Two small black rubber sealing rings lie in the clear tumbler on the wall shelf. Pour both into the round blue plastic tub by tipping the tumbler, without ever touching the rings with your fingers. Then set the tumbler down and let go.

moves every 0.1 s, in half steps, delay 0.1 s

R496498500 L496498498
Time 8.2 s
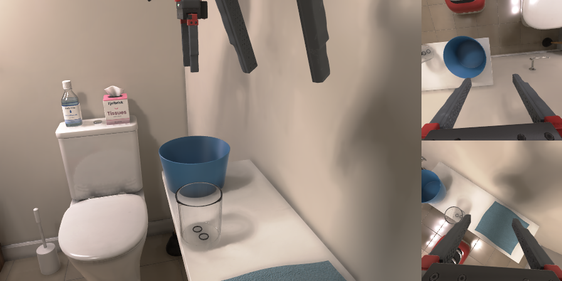C522 R519515338533590529568499426080e457479304 L487531444500600500476500597080e439464435

L508500497500502494500
L529504492501504486500
L546516479504506474500
L555528458505508464500
L546530445505508464500
L530520446504508468500
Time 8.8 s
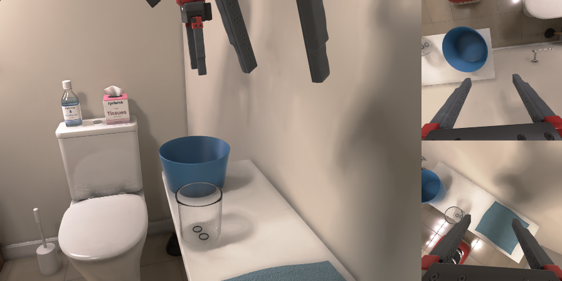C522 R519515339533590529568499426080e457479304 L493533442510600501478501598080e437469434

L511514455502506478500
L503510462501504484500
R498498500 L503510466501504486500e480534478
L501512466501504488500e484548467
L509504463501506484500e496570444
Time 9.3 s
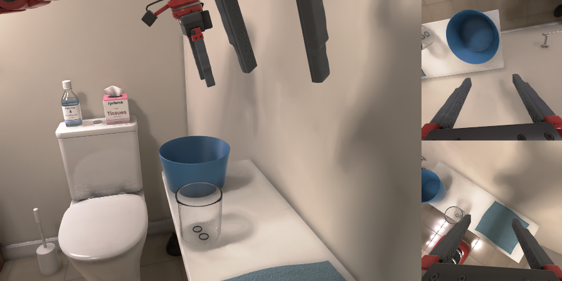C522 R519515338533590529568499426080e457479304 L497537434525597503482502598080e431478430

L505504466501504486500e508588414
L497512460501502484500e511598378
L484526451501502486500e507596352
L475536438501502486500e498584339
L469542427503502484500e490572337
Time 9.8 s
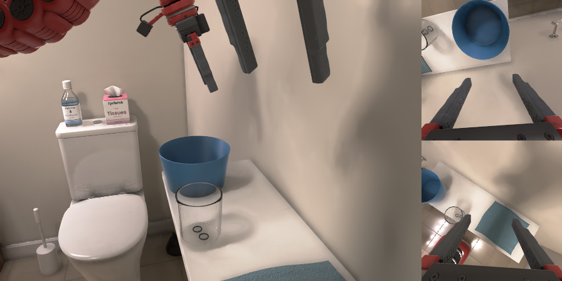C522 R519515338532590529568499426080e457479305 L499538426536593502486503599080e430494413

L464544415504504480500e476568334
Re504498498 L459548403506504478500e461574333
Re504498496 L452552392506506476500e446584339
L448552386508506477500e427582348
L447550382508506475500
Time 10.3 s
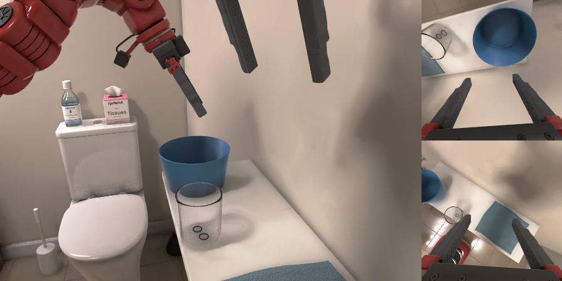C522 R519515338533590529568499426080e457479304 L493547410549587501489504599080e425508380

L447550382508506475500e393574374
L445550383506506474500e380576391
L447550384506506472500e369576404
L449556384506508472500e361586425
L454558390506508472500e360580441
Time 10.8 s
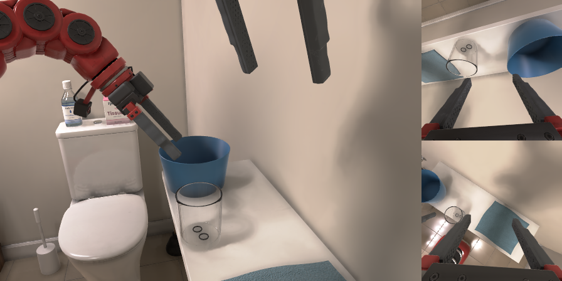C522 R519515338532590529568499426080e457479305 L483558387563578502494502600080e404523355

L467556411504506474500e380568463
L481550434502506478500e411556483
L491536463e446538496
L497518484501502492500e476524502
hold
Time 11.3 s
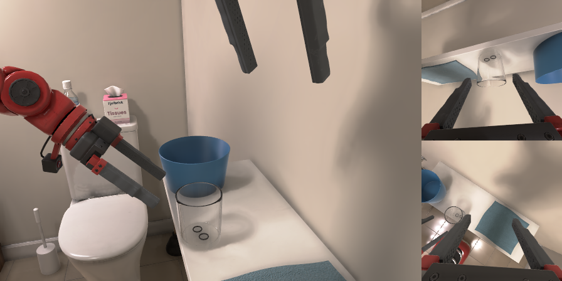C522 R519515338533590529568499426080e457479305 L477569370575567501498500600080e383536348

L498500498500500498500
hold
hold
L514512501
L532528502
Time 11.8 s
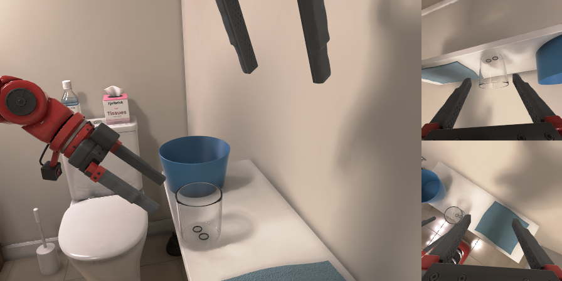C522 R519515338533590529568499426080e457479305 L477570369576565501499500600080e381537348

L556550504
L570562503
L572564503
L566556503
L556550502
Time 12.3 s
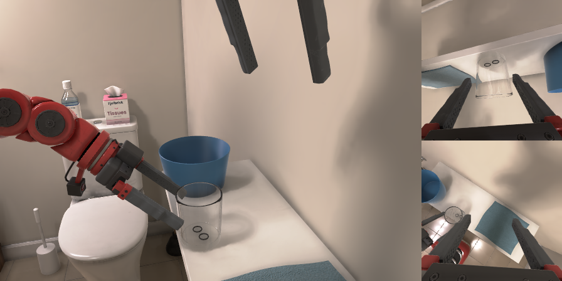C522 R519515338533590529568499426080e457479305 L487579369576565502498500600080e389541351

L550546502
L540538503
L530530502
hold
hold
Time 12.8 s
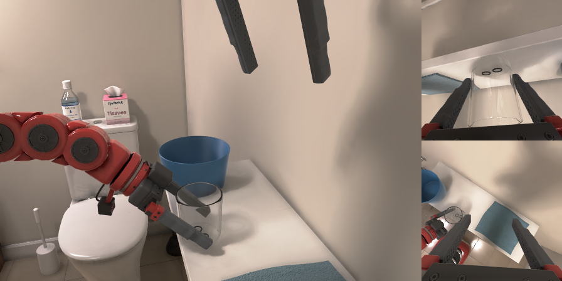C522 R519515338533590529568499426080e457479305 L497588369575566501498500600080e397546356

hold
L498498502500500500460
L498498502500500500460
L500498502500500500460
L498498502500500500460
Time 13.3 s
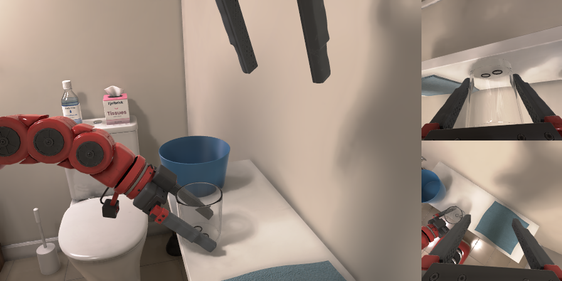C522 R519515338533590529568499426080e457479305 L499589370576566501498500600077e398546357

L498498502500500500490
L498498502500500500490
L498498500500500500490
hold
hold
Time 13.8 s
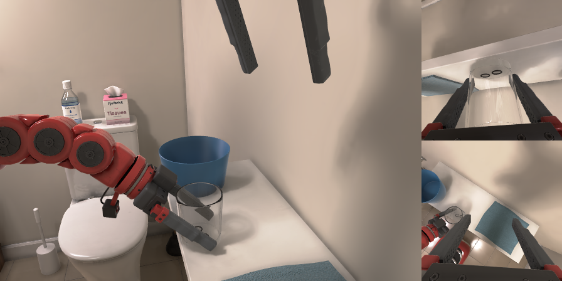C522 R519515338533590529568499426080e457479305 L499589370576566501498500600075e398546357

hold
hold
hold
hold
L496496502
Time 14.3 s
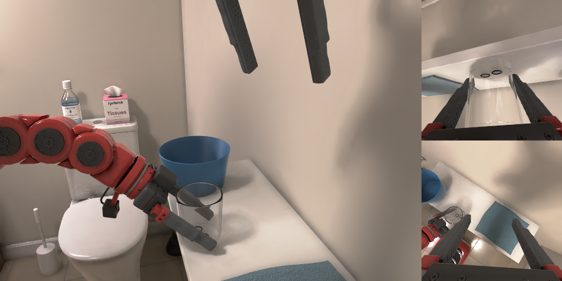C522 R519515338533590529568499426080e457479305 L499589370576566501498500600075e398546357

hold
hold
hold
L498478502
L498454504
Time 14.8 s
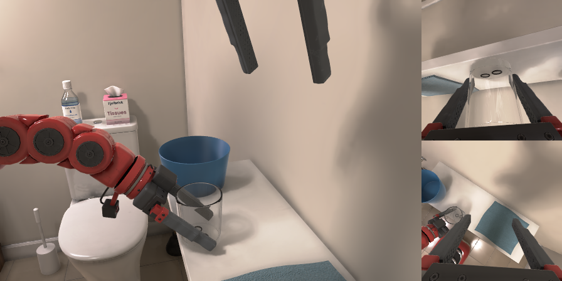C522 R519515338533590529568499426080e457479305 L498589370575566501498500600075e398546357

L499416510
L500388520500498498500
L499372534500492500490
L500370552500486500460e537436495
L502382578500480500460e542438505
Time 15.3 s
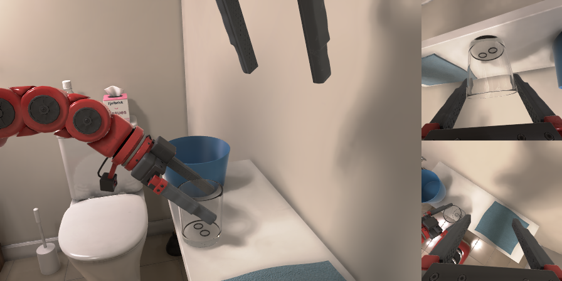C522 R519515338533590529568499426080e457479305 L499574372576565502498500600080e400540356

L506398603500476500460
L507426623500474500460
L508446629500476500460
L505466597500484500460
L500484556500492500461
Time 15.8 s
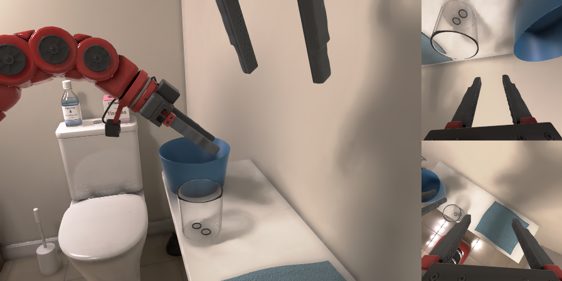C522 R519515338533590529568499426080e457479305 L500556391575565513483500599039e409530360

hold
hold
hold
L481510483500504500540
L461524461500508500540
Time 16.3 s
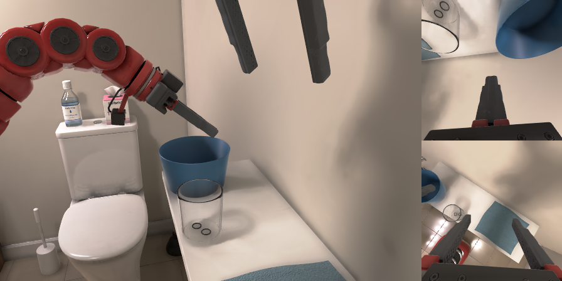C522 R519515338533590529568499426080e457479305 L501554398574565516479500598000e411530363

L437540433500514500540
L420552414500518500540
L411558403500522500540
L407562401500522500540
L417556409500520500528
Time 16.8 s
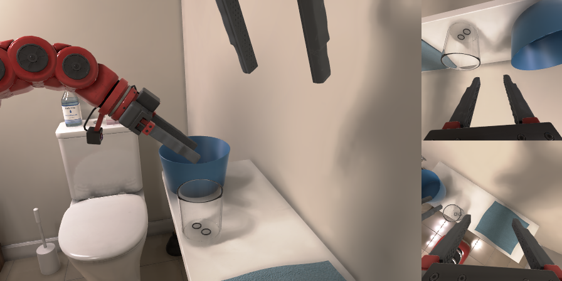C522 R519515338533590529568499426080e457479305 L490561386575565509488500599052e398534356

L431548429500516500500
L455528453
L476516476
hold
hold
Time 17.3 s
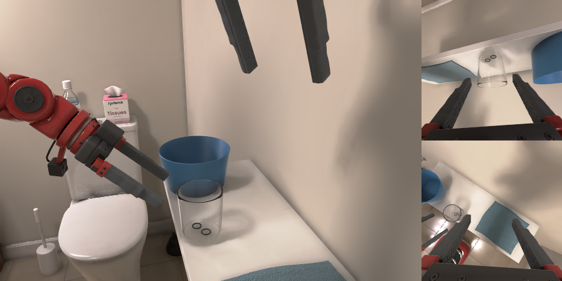C522 R519515338533590529568499426080e457479305 L478570372576565501498500600080e383539350

hold
hold
L512512501
L532528500
L554548502
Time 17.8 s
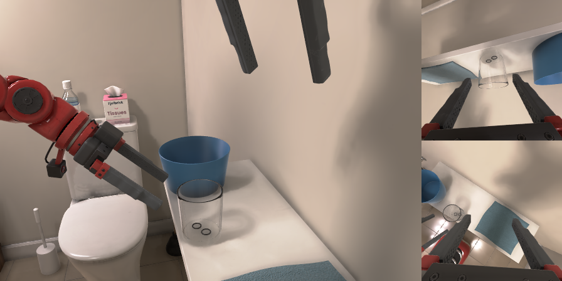C522 R519515338533590529568499426080e457479305 L478570372576565501498500600080e383539350

L570560501
L570560503
L564556503
L554550502
L548546500
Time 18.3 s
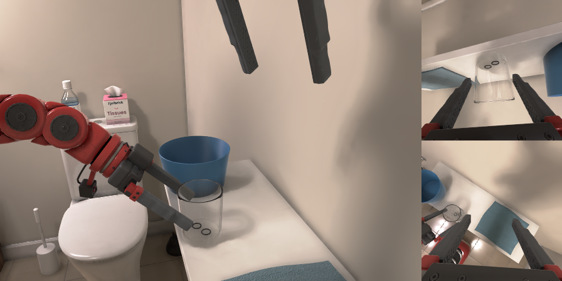C522 R519515338533590529568499426080e457479305 L491581373576565502498499600080e392544354

L540538503
L530530502
L518518501
hold
hold
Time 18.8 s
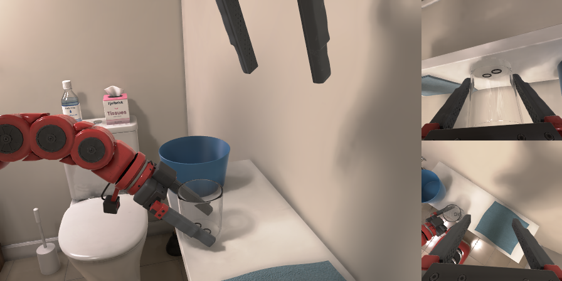C522 R519515338533590529568499426080e457479305 L499589372576565501498500600080e398547359

L498496502500500500460
L498496502500500500460
L498496502500500500460
L498496502500500500490
L498496502500500500490
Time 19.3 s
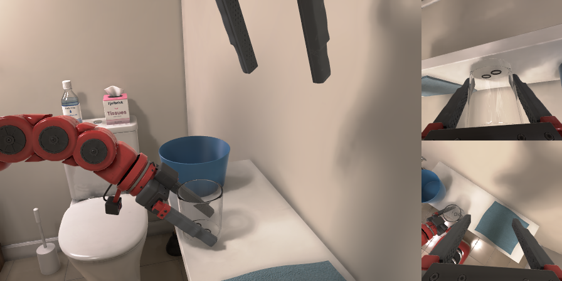C522 R519515338533590529568499426080e457479305 L499589373576565501498500600074e398547359

L498496500500500500490
hold
hold
hold
L498496502
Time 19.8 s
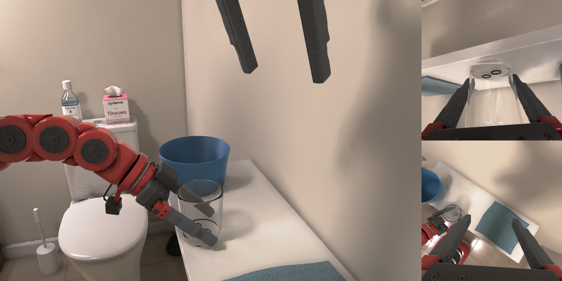C522 R519515338533590529568499426080e457479305 L499589372576566501498500600074e399547359

hold
hold
hold
hold
L498494502
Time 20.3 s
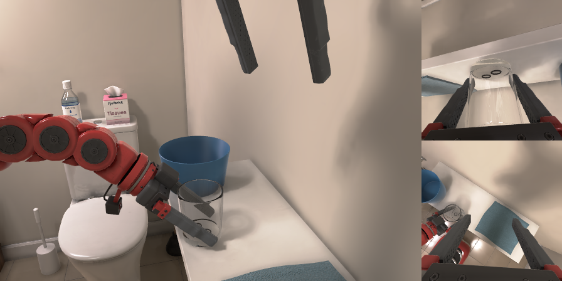C522 R519515338533590529568499426080e457479305 L499589373576566501498500600074e399547359

hold
hold
L496478502e504486494
L496456504e507474490
L497420510
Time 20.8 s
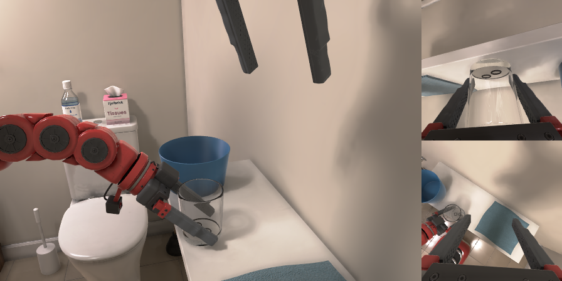C522 R519515338533590529568499426080e457479305 L499589373576566501498500600074e399547359

L499392516500498500500
L500376530500492500500
L501372546500486500500
L503382568500480500500
L505394593500476500500
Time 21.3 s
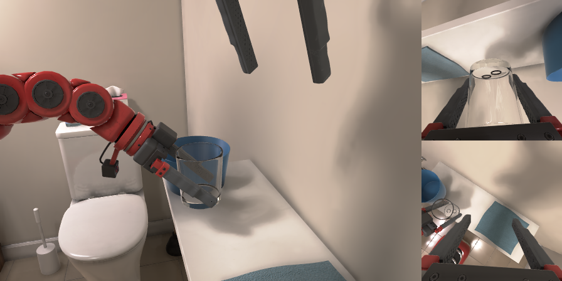C522 R519515338533590529568499426080e457479305 L499570377576565503496500600074e402537357

L506418613500476500500
L506440627500476500500
L505462621500482500500
L504478605e532490557
L501488570
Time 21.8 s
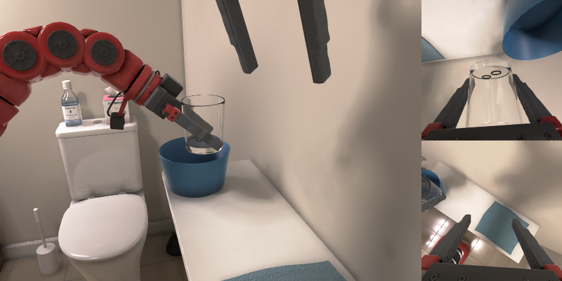C522 R519515338533590529568499426080e457479305 L501555397574566515481500598074e411531364

hold
L497494514500498500500
hold
hold
hold
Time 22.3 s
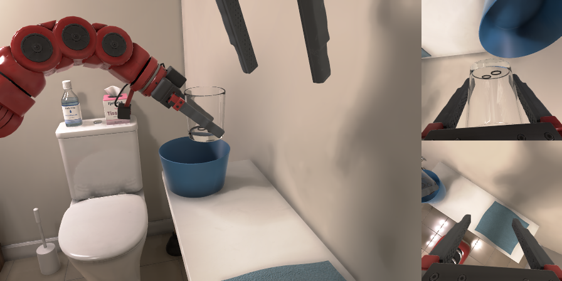C522 R519515338533590529568499426080e457479305 L501554406574566517478500598074e414530369

L499494508499498488500
L503492514498494476500
L504490522495492463500
L504488524491488457500
L504486526488486453500
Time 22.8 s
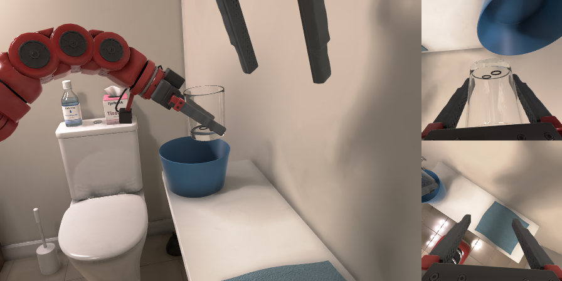C522 R519515338533590529568499426080e457479305 L502553407579559517476503597074e411532368

L502486526484486453500
L502488524482486452500
L500486524479488454500
L500488522477488454500
L500486520475490456500
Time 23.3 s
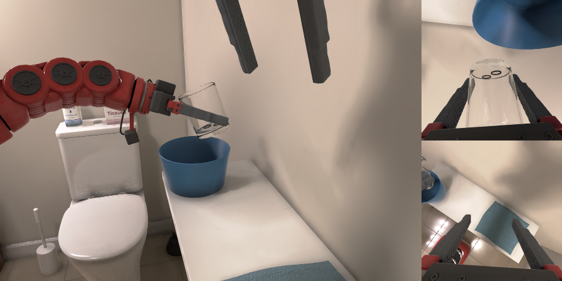C522 R519515338533590529568499426080e457479305 L504551412592534520472521593074e402540368

L499490516473492458500
L499490516471494458500
L497488514467496459500
L497490510463496463500
L495494508450496470500
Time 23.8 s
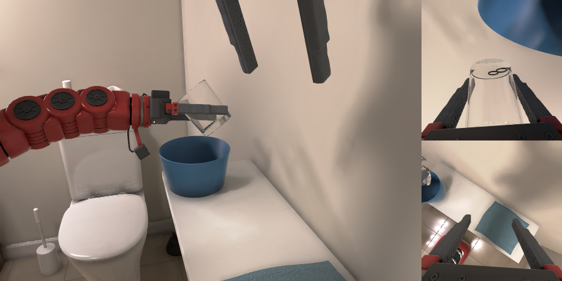C522 R519515338533590529568499426080e457479305 L504549415597510522476545586074e397551373

L496496504434496475500
L496496504411498477500
L498496500392498476500
L498494500378498473500e522450472
L498494500372498470500e517462481
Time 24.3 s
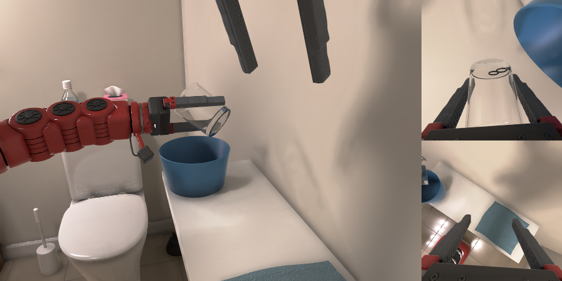C522 R519515338533590529568499426080e457479305 L504549416598502522486583554074e396552372

L498492500370498470500e513478493
L498494500370498470500e508490499
L498496502370498470500e504496500
L498496502368498470500e504498502
L498496500370498470500e504500502
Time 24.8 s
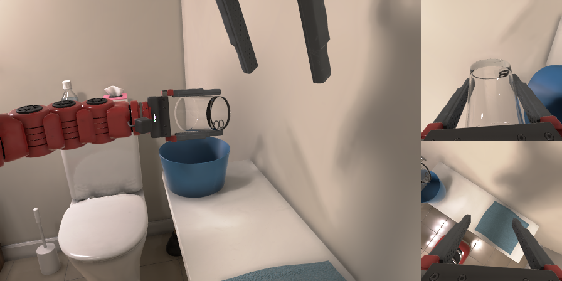C522 R519515338533590529568499426080e457479305 L504549416598502522505595470074e398547369

L496496500374498472500e502500502
L496496500396498476500e502502502
L496496500421498482500e500506504
L498498500453498488500
L498496500474500494500
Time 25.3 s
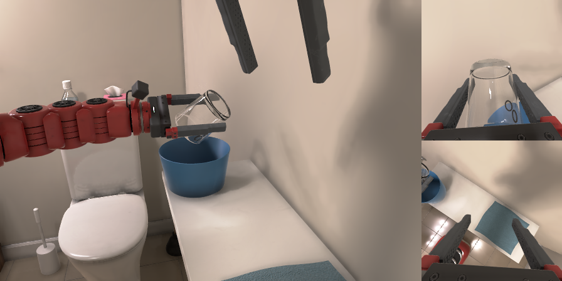C522 R519515338533590529568499426080e457479305 L504549416598502522519544412074e398547369

hold
hold
L496496502500500500500
hold
hold
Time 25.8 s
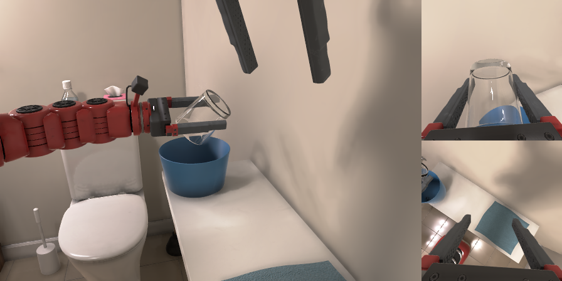C522 R519515338533590529568499426080e457479305 L504549416598502522520534408074e398547369

L498498500526500506500
L498498500553500512500
L498498500589502519500
L498496500614502525500
L498494500630504528500
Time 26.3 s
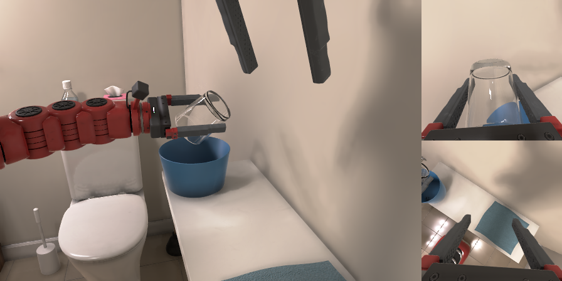C522 R519515338533590529568499426080e457479305 L504549416597502522517554418074e397550371

L498494502638502528500
L496494502640502529500
L498492502638502528500
L498492502638502528500
L498492502638502530500
